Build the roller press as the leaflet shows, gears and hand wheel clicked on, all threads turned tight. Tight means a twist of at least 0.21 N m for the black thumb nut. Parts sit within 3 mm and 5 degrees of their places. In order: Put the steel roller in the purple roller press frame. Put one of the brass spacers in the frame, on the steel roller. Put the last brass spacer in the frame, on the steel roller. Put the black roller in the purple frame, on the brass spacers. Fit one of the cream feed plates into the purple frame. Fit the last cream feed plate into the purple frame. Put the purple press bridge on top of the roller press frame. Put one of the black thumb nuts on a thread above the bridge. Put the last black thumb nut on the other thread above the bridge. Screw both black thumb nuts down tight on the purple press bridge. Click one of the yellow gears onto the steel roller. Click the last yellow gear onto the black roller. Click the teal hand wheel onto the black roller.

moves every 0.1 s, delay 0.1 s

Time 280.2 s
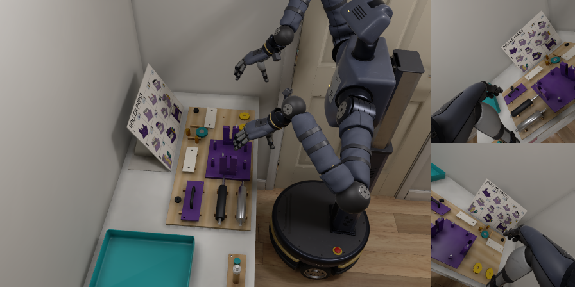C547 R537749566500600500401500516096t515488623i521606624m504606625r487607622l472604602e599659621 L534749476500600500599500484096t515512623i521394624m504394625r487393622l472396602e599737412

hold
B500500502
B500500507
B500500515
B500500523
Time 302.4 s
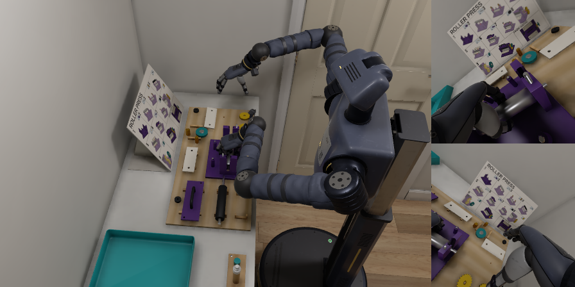C547 R519778581500600500400500509096t515488623i521606624m504606625r487607622l472604602e619726606 L515822531500600502600501492035t515480625i522430626m507430626r490457556l478458551e527768448

Lt500505500i501493500r500501504l500501502
Lt500502500m499496500r500502507l500502506
Lr500500504l500501504
Lr500500503
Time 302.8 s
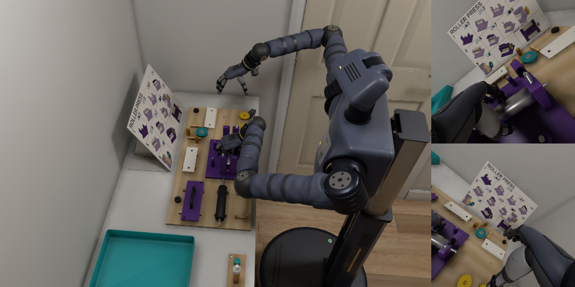C547 R519778581500600500400500509096t515488623i521606624m504606625r487607622l472604602e619726606 L515822531500600502600500492047t515485625i523422626m507423626r490459562l478460555e527768448

Ri499500500m500495500r500499500 Lr500500502l501500502
Ri497500500m500471496r500482501l500495503
Ri496500500m501447477r501452490l503467506 Lr500500502l500500502
Ri495500500m502448460r502438461l507440489 Lr500500502
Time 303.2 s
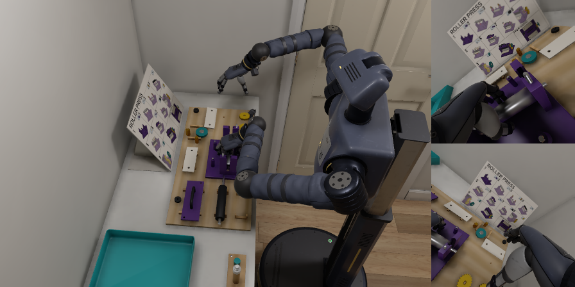C547 R519778581500600500400500509093t515488623i519606624m504586623r488594623l472600604e619726606 L515822531500600502600500492046t515484625i523422626m506423626r490459564l479461558e527768448

Rm502470456r502458450l507444460 Lr500501501l500500501
Rr501484463l502472455 Lr500501501
Rm500499489r501498482l501495473
Rm500500497
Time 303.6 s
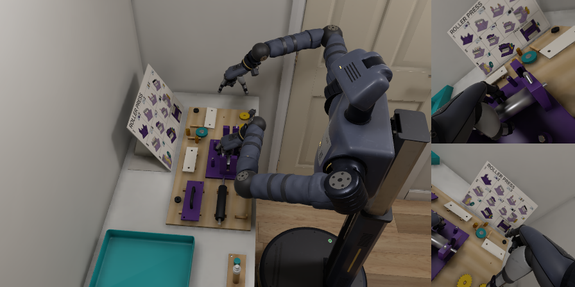C547 R519778581500600500400500509072t515488623i515605624m506544576r490540573l478538566e619726606 L515822531500600502600500492046t515484625i523422626m506423626r490460566l478461559e527768448

Rr500500495l501500498
R498501499t500506502i500488502l500501496 L500496500
R495503498501498500500t500512502i500483502 L500486500
R490506498502496500500t500511501i500485501 L500476499
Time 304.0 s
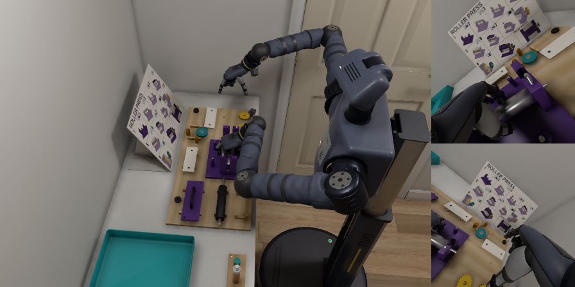C547 R518778581500600500400500508065t515491624i515598625m506544575r490540566l479539561e619726606 L515821531500600502600500492046t515484625i524422626m506423626r490460566l478461559e527768448

R484509496502494500500t500511500i500489500 L499471499500501500500
R479512495502492500500t500509500i500489500 L499466497500504500500
R475514494504488500500t500510500i500489500 L499458491500510500500e481472486
R473515493505485501500t500510500i500489500 L498457479500518500500e473463470
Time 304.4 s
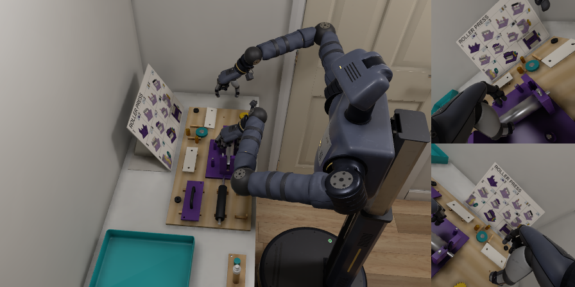C547 R511783579500600503400500497042t515505625i515581626m506544575r490540566l478539560e611723606 L515807530500600502599501487046t515484625i524422626m506423626r490460566l478461559e524764447

R472516492505484501500t500509500i500495500 L496465461499524500500e472470448
R472517492506482501500t500509500i500494500 L494476447499528500500e477482429
R472516493506481502500t500509500 L494486440499530499500e487496418
R473516493505482503500t500501499i500495499 L494493438499529499500e497498415
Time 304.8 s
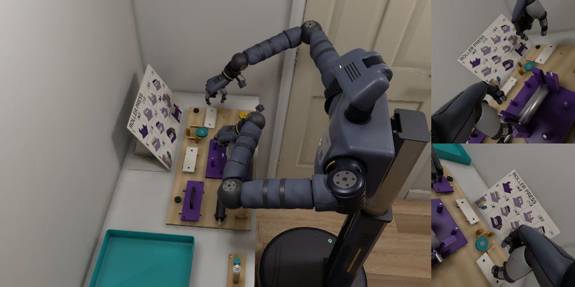C547 R498790577497599512404501471026t515517625i515572626m506544574r490540566l478539560e597720603 L513793512499600501587501452046t515484625i524422626m506423626r490460566l478461559e513751425

R475516494505482503500t501518496i502480495m500500498r500501498l501500498 L494498438499525500500e505493416
R475517495505481503500t500502500i500498500m500499500r500501500l501500500 L495499444500520500500
R474517495505481504500t501516497i502489497m500500499r500500499l500500499 L496500456500512500500
R474518494505482504500t499495501i499511502m500500501r500500501l500500501 L497500470
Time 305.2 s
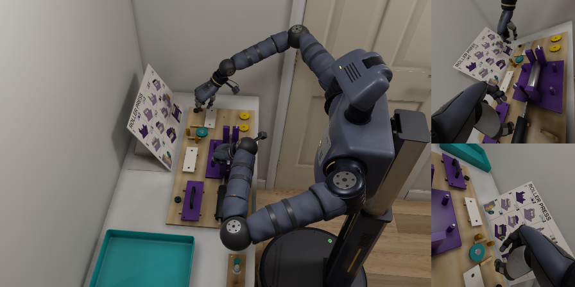C547 R486797574489598517416500446011t516527624i516562624m506543574r490541565l479539559e584722600 L511792486499600501566501425046t515484625i524422626m506423626r490460566l478461559e515749390

R474519495505483504500 L498500486499501499500
R474520496504484504500
R477520496503487503500
R481519496502490503500
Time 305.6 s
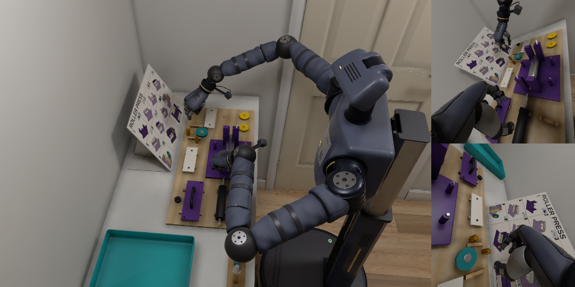C547 R474806572480596519432500427018t515524624i515570625m506544574r490540566l479539560e573731595 L510792481500600500564500423046t515484625i524422626m506423626r490460566l478461559e518748381

R485516496501493502500
R490513497501496501500
R495510499501499501500
R498508501
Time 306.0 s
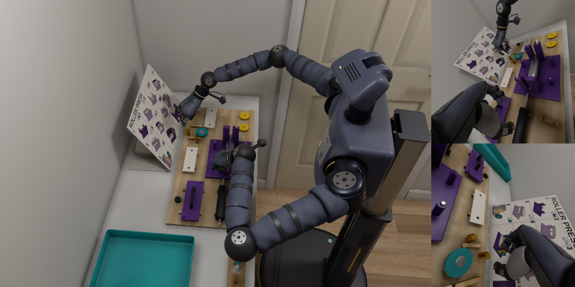C547 R468813570476595519439500421019t515523624i515570625m506544574r490540566l479539560e566739590 L510792481500600500564500423046t515484625i524422626m506423626r490460566l478461559e518748381

R499505500
R500503500
R500502500
R500501500
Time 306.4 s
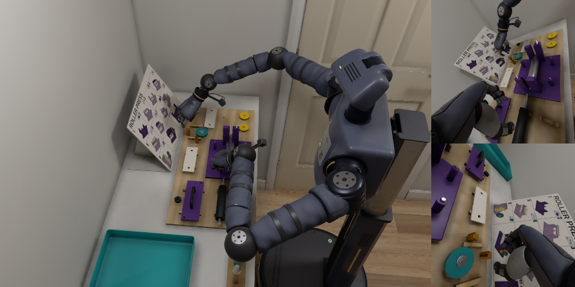C547 R468815570476595519439500421019t515523624i515570625m506544574r490540566l479539560e566741589 L510792481500600500564500423046t515484625i524422626m506423626r490460566l478461559e518748381

hold
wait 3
L500501500
hold
hold
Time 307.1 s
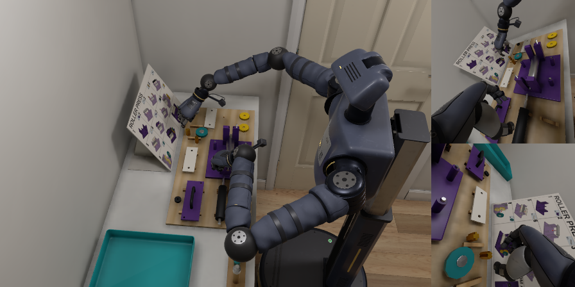C547 R468815570476595519438500421019t515523624i515570625m506544574r490540566l479539560e566741589 L510792481500600500564500424046t515484625i524422626m506423626r490460566l478461559e518748381

hold
R500509500
R501517500e498508497
R501521500e498509496
R500519500t501504500i500496500e496511495
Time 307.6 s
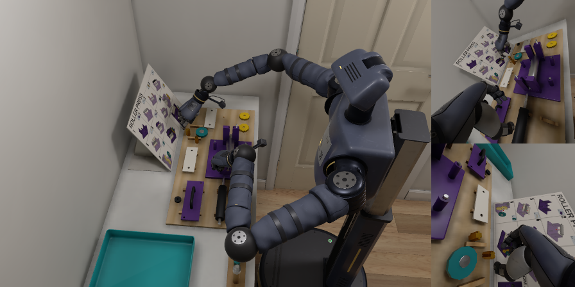C547 R468819570476595519438500421019t515523624i515570625m506544574r490540566l479539560e565743588 L510792481500600500564500424046t515484625i524422626m506423626r490460566l478461559e518748381

R500516499i500495500e496510495
R500511500t500504500
R500506500t500503500i500495500
Rt500503500i500495500
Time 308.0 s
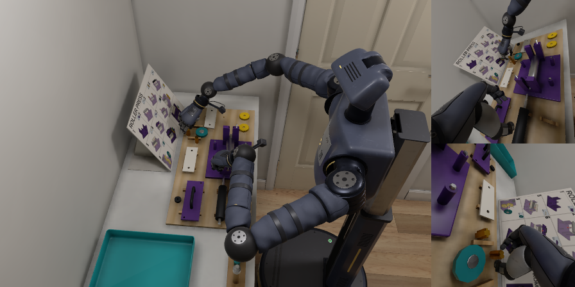C547 R468826570476595519439500421013t515527624i516566625m506544574r490540566l479539560e564747586 L510792481500600500564500423046t515484625i524422626m506423626r490460566l478461559e518748381

Rt500503500i500495500
Rt500504500i500495500
Ri501495500
Rt500504500i501494500
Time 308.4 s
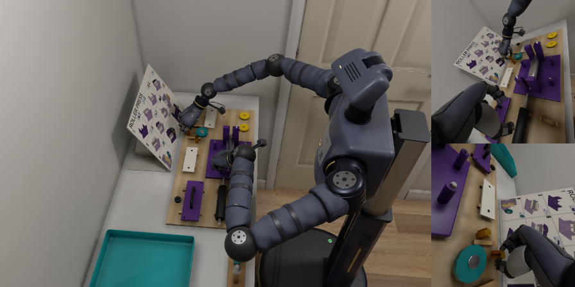C547 R468826570476595519438500421007t515530624i516561626m506544574r490540566l479539560e564747586 L510792481500600500564500423046t515484625i524422626m506423626r490460566l478461559e518748381

R501498500t500502500i500497499
R501489500500499500500t501508498i501492497m500500498r500500498l500500499
R500477500500498500500t501513496i502488495m500500497r500500497l501500497
R501461500500496500500t501515495i502487495m500500497
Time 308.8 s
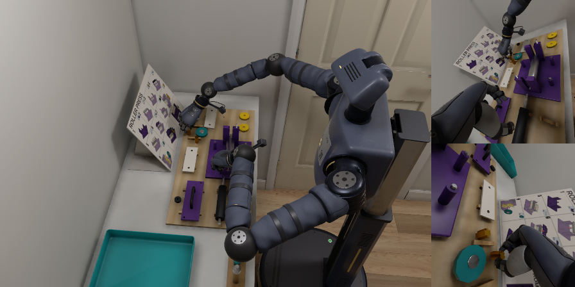C547 R468825570476595519439500421005t515531625i516558626m506544574r490540566l479539559e564746587 L510792481500600500564500423046t515484625i524422626m506423626r490460566l478461559e518748381

R504449499500493500500t501515495i502486495m500500497r500500497l501501497e509475511
R509444497500489500500m500500497r500500497e510473511
R516445494500487500500m500500497l500500498e514474512
R528451490500486500500m500500497r500500497l500500498
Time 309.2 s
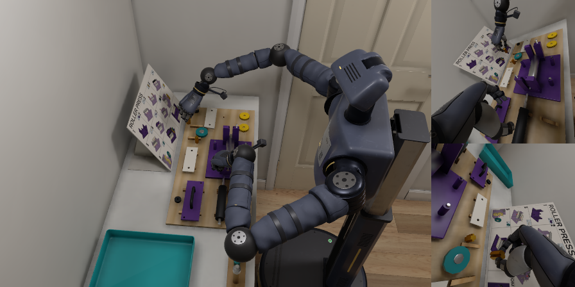C547 R469808570474595517446500416004t515533624i516558625m506544570r490540562l479540556e568736591 L510792481500600500564500424046t515484625i524422626m506423626r490460566l478461559e518748381

R540461486500485499500
R548473482499484499500m500500497r500501497l500501498
R553485480499485499500
R556493479500486500500m500500497r500501498l500501498e539496514
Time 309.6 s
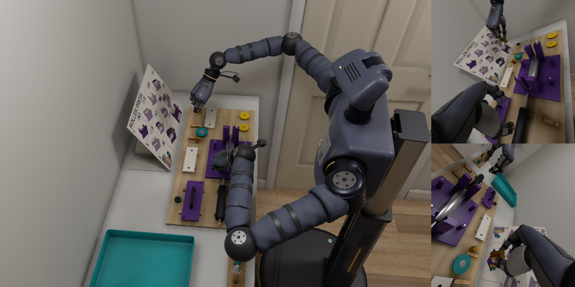C547 R483788565471595511465500406004t515533624i516558626m506544567r490540559l479540554e581729599 L510792481500600500564500423046t515484625i524422626m506423626r490460566l478461559e518748381

R556499479500487500500e539497512
R551507480499490499500
R543513483499493499500m500501498r500501499
R527516489500496499500
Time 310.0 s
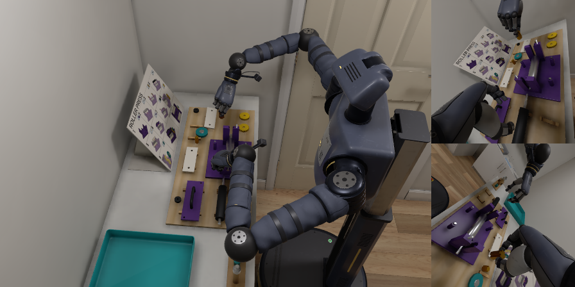C547 R509786555469595505486500401004t515533624i516558626m507544564r490541557l478541551e597729604 L510792481500600500564500423046t515484625i524422626m506423626r490460566l478461559e518748381

R513515495
R504511498
R501506499
R500502500
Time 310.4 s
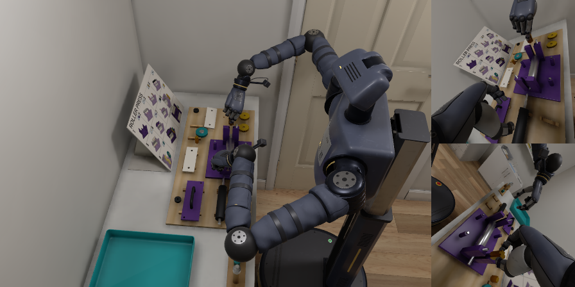C547 R517792552469595504490500401004t515533624i516558626m507545562r490542556l478541551e602731605 L510792481500600500564500424046t515484625i524422626m506423626r490460566l478461559e518748381

hold
hold
hold
R500502500498500500500
R500505499496499500500
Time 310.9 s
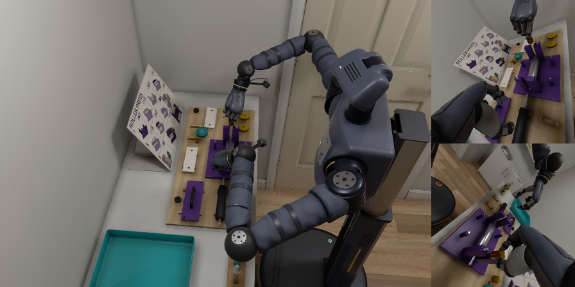C547 R517793552469595504490500401004t515533624i516558626m507545562r490542556l478541551e602731605 L510792481500600500564500423046t515484625i524422626m506423626r490460566l478461559e518748381

R500508500
R500509500
R501506500
R501503499
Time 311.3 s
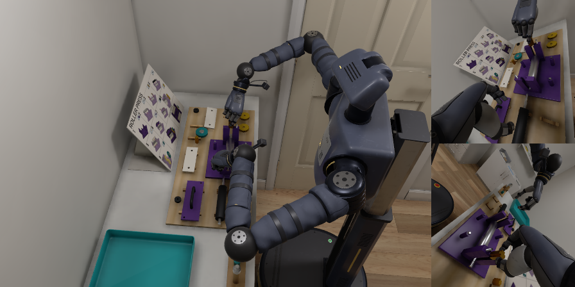C547 R517796551469595500490497401004t515533624i516558626m507545562r490542556l478541551e602732605 L510792481500600500564500423046t515484625i524422626m506423626r490460566l478461559e518748381

R500502499
hold
hold
R500499500
